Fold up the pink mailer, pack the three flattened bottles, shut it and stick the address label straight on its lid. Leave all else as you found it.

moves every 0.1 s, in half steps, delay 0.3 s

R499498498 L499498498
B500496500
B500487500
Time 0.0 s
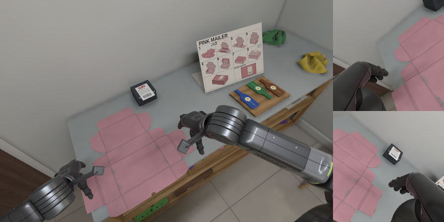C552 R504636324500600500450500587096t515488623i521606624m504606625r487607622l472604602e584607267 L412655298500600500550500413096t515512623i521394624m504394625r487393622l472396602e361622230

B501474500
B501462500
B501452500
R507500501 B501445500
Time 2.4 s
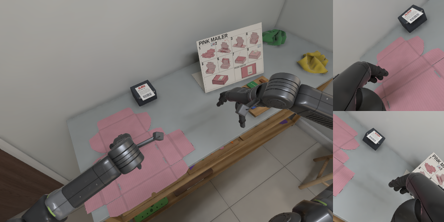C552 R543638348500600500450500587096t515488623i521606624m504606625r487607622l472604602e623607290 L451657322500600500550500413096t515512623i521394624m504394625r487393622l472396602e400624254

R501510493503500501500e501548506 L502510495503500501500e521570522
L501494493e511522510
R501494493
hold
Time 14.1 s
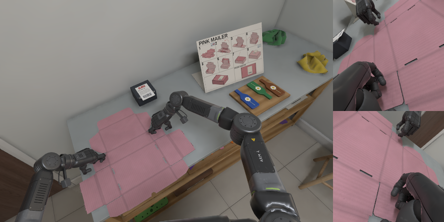C552 R472702372495600498406495467029t516517607i516577608m506544575r490540566l478539560e556647336 L396702329504600503423505436029t516483607i516423608m506456574r490460566l479461560e384652238

hold
hold
hold
R499498498
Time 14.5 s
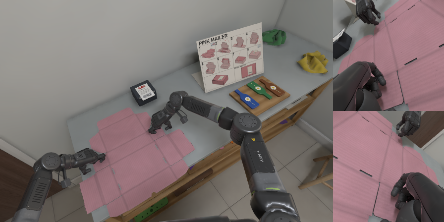C552 R472702372495600498406495467029t516517607i516577608m506544575r490540566l478539560e556647336 L396702329504600503423505436029t516483607i516423608m506456574r490460566l479461560e383648238

R499502498 L502502499
R499506498 L503506501
R499510498 L502510499
R499508498 L502508499
R501508497 L501508497
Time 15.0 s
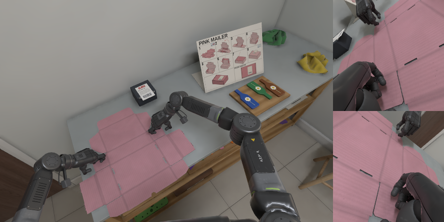C552 R472703372495600498406495467029t516517607i516577608m506544575r490540566l478539560e555648336 L397703329504600503423505436029t516483607i516423608m506456574r490460566l479461560e384648239

R502506499 L501506497
R502506499 L501506497
R501504497 L501506497
R501506497 L501506497
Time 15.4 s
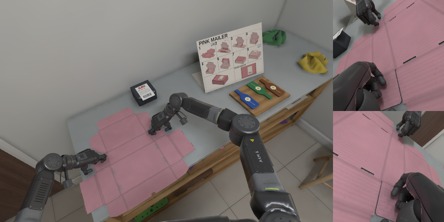C552 R472705372495600498406495467029t516517607i516577608m506544575r490540566l478539560e555649335 L397705329504600503423505436029t516483607i516423608m506456574r490460566l479461560e384649239

R501506497t499500500 L501506497
R501498497 L501498497
hold
hold
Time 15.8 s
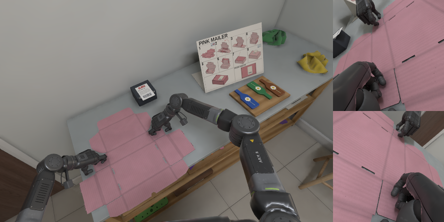C552 R472705372495600498406494467029t516517607i516577607m506544575r490540566l478539560e555649335 L397705329504600503423505436029t516483607i516423607m506456574r490460566l479461560e384650239

Li500499501
hold
Rt501500500
L502498499
R496498495 L505500502
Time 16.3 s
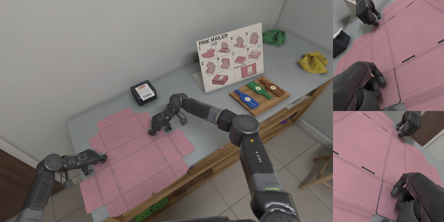C552 R471705372495600498406494467029t515517607i516577607m506544575r490540566l478539560e555649335 L397705329504600503423505436029t516483607i516423608m506456574r490460566l479461560e384650239

R490498491 L513500505
R486500489 L517500508
R486498489502500499500i500501500 L517500508
R490488491 L511488506i499498500
R490476491 L512476503
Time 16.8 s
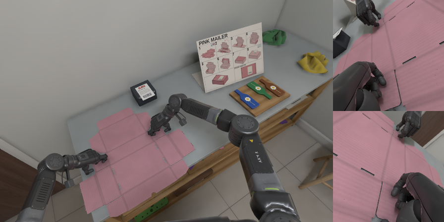C552 R470705371495600498406494467029t516517607i516577607m506544575r490540566l478539560e554650335 L398705330504600503423505436028t516483607i516423607m506456574r490460566l479461560e384650239

R490464491t500502499 L513464505
R486458489t500503498 L515460504t500497499i500501500
R483458486i500499500 L521458508t501496498
R478460486t501504497 L525460511
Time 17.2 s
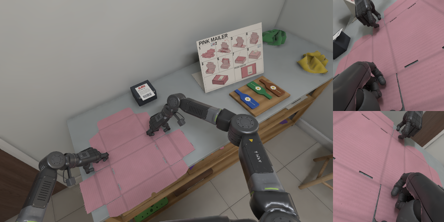C552 R469703371496600499406496467032t516514608i516578607m506544575r490540566l478539560e554649335 L399703331503600503423504436032t516486608i516422608m506456574r490460566l479461560e385649240

R474464481 L528462514
R469468479t501504498 L533468516t501495498
R465474476t500504498e477484502 L539472518e511484519
R463478475e474484501 L542478521e512486521
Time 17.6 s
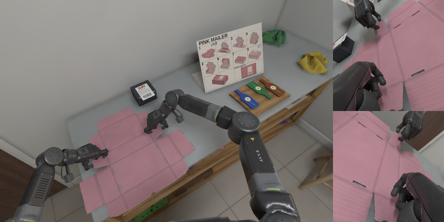C552 R467695369495600499406495467030t516515607i516577607m506544575r490540566l478539560e554646336 L401696332503600503423504436031t516485607i516423608m506456574r490460566l479461560e385646241

R460486474 L543486522e514490522
R459492477 L543492522
R459498477499500503500t501499500 L542498521503500497500t501500500
R462494478498502505500t501498500 L542502521505498496500t501501500
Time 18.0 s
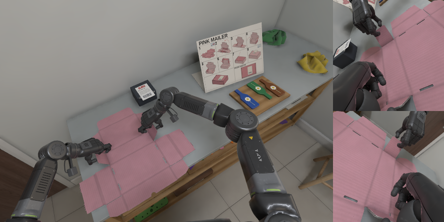C552 R461689366495600499406495467026t516519606i516577607m506544575r490540566l478539560e550642336 L407689335503600503423505436027t516481606i516423608m506456574r490460566l479461560e386642244

R465496476496506511500t500497500 L538508520508494492500t500502501
R466502478496508515500t500497500 L534514518510492489500t500503501
R470510483496510515500t500497500 L529520516511492486500t500504501
R474516485496508515500t500499500i500497500 L523524512511492486500t499501501i500503500
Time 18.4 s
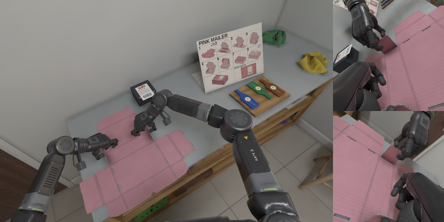C552 R452689361493600498406492468027t516519606i516577607m506544575r490540566l478539560e546642336 L416688341505600505424508435025t517480605i516423608m506456574r490460566l479461560e389642248

R482522488496508515500t500502500i500498500m500500499 L517524510512490488500i500502499r500500499l500500499
R491524491497510517500t500505499i501496499m500500498r500500498l501500499 L514524502512490488500t500496500i501504499m500500498r500500498l500500498
R494526492498510514500t500505499i500497499m500500497l501501498e518526496 L513526501510490489500t500496499i500504499m500500497e495528485
R492526492498510514500t500504499i500497499r500500497e514526496 L512526501510492489500t500496499r500499498l500500498e496528486
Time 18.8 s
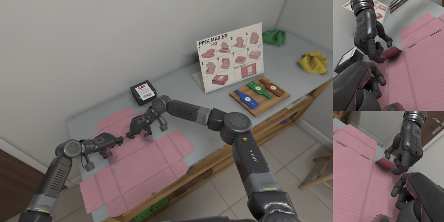C552 R446692358482598495405482474027t516517606i516575608m506544574r490540566l478539560e547647336 L421692344513598513429519432026t516481606i516425607m506456575r490460566l479461560e388648246

R492526492498508514500t500503500i500497500e509528496 L509524505511492491500i500502500m500500498r500499498e499528487
R496526495498508514500t500503500i500497500m500500498r500501498l500500499e510532493 L505526502511492491500t500496500i500503500m500500498l501499498e499532487
R496524495499506512500t501504500i501497500r500501498l500500498e508528494 L505524502510492493500t501497500m500500498r500500498
R498522496499504507500t501497501i500502501m500500503r500500502l500500502 L504522498506496495500t501503501i500499501m500500503r500500502l500500502
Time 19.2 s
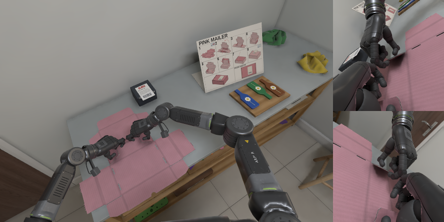C552 R445697357472596495406472481020t516523605i517572607m506544572r490540564l479540558e550652335 L423697345519596521435528429019t516477605i517428607m506456572r490459564l478461558e387653243

R498516496500502504500r500499503l500500502 L504516498t500505501m500500504r500501503l500500502
R499508498t500495502 L502510499t500506502
Rt500496501m500500501r500500502l500500501 Lt500505501l500500501
R502500499t499494501i499503500 L501502497t499507501i499497500
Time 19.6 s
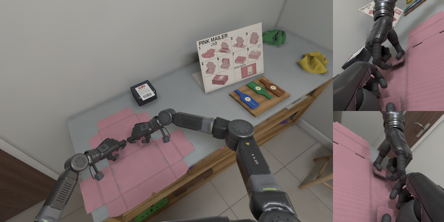C552 R444701357467594495407467484018t517524606i517571607m506544572r490541564l479540558e552656334 L424701346522594526439534429018t517476606i517429607m506456572r490459564l479460558e387657241

R503480501500498496500t498490501i499505500 L498480496497502503500t497510501i499495500
R505452502500496491500t497490501 L496452495494504507500t497510501i499495500
R518418501502492486500t498493500l501499500 L489418485491508509500t500507500
R537402499503488483500t501497499e506430508 L482404469488510512500e489430500
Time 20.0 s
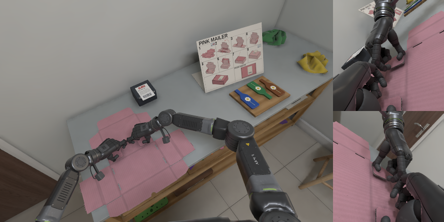C552 R444701357467594495407466484024t516520606i517574608m506544574r490540566l478540559e552656334 L424701346522594526439534429023t516480606i516427608m506456574r490460566l478461559e387657241

R558406498504486481500t502502499 L471406449486512513500t502498499e483430486
R576422499505486482500t502504499 L462422434486514513500t501496499e479442472
R594454500504486485500 L453454418488516512500e473468455
R604480502503486488500 L446480413491516510500e470486443
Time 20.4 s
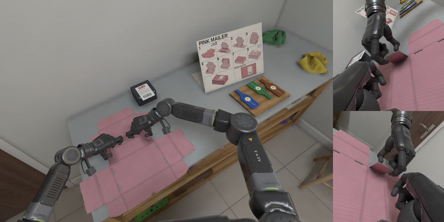C552 R450684357478597495405477476033t515513608i516577608m506544574r490540566l479539559e554643336 L420684340515597517432523430033t515488608i516423608m506456574r490460566l478461559e384644240

R610502501501484488500 L441500406492514508500e471498434
R611510503502484490500 L440510404492514508500e473502435
R611512503502486490500 L440514404492514508500e477504434
R609518504503486492500 L443518407494516505500e481506434
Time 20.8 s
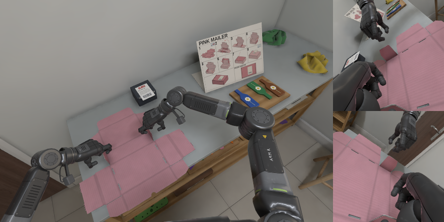C552 R467679358486599496406486468029t516516607i516577608m506544574r490540566l479539559e563639335 L411679326510599510425514436030t516484607i516423608m506456574r490460566l478461559e380640233

R602530503503486492500 L447532414494514505500
R590550501501488493500 L451550423495512504500
R565572499501492493500 L464574444495508504500
R538582501501494497500 L479582468498506501500
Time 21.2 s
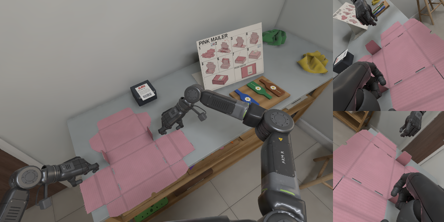C552 R491683359492600498410492458029t516516607i516577608m506544574r490540566l479539559e580640331 L398683306506600505418508444029t516484607i516423608m506456574r490460566l478461559e374641215

R520576500 L491574484498504501500
R512556501500498500500e499516498 L494556492
R506528499 L498528495
R502508499 L500510496
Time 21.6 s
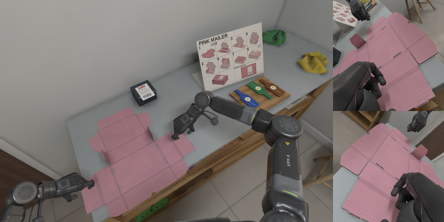C552 R500696359495600498411495454029t516516607i516577608m506544574r490540566l479539559e585644329 L393696298505600503415506447029t516484607i516423608m506456574r490460566l478461559e374645210

hold
hold
hold
R501506497 L502506499
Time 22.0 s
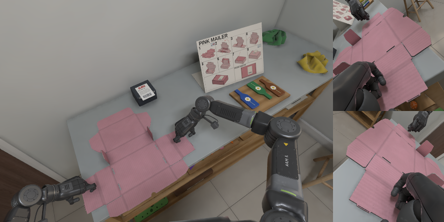C552 R502702359495600498412495453029t516516607i516577608m506544574r490540566l479539559e585646329 L392702297504600503415505448029t516484607i516423608m506456574r490460566l478461559e374648210

R501512497 L502514499
R499518498 L502520499
R497516499 L502518499e500502504
R494510496 L505512502
R490502491 L511502504
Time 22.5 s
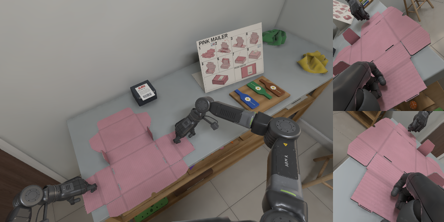C552 R502703359495600498412495453029t516516607i516577608m506544574r490540566l479539559e585647329 L393704297504600503415505448029t516484607i516423608m506456574r490460566l478461559e374649210

R487498490 L514502507
R487498490 L516500506
R490494493 L512494503
R492488492503500501500 L510488502503500501500t500499500i499497502
